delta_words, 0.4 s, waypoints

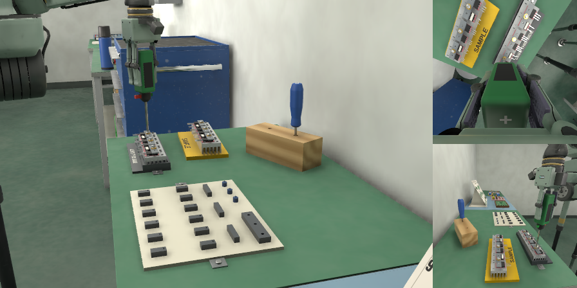R -190 174 1135, 0 100 -1, -75 -1 -66, 42. Base. Camera 1130, 0 30 95, 100 1 0

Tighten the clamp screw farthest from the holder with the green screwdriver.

R down 1 cw 1 close 8
